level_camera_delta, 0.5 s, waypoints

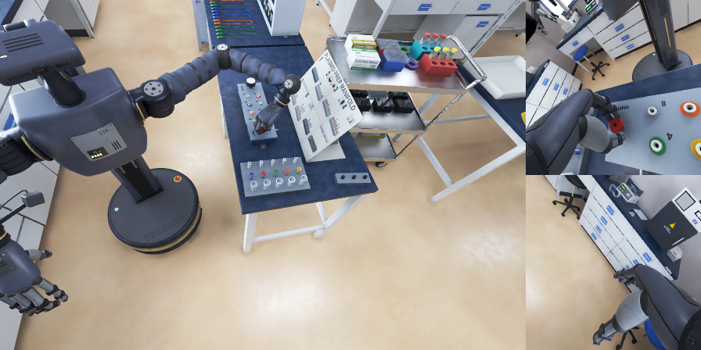R -426 629 73, 0 100 0, 58 0 -82, 96, tips 15 -12 123, 21 106 124, 4 106 125, -13 107 122, -28 104 102. L 76 786 700, 0 100 0, 77 0 64, 24, tips 16 -26 124, 24 -65 125, 6 -66 125, -10 -43 56, -22 -42 51. Base. Camera 1663, 8 86 51, 100 -9 0

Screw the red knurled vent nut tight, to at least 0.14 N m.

R500500500 L499501500500405500508t499503500i500494500m500496500r500503508l501503507 B500500500
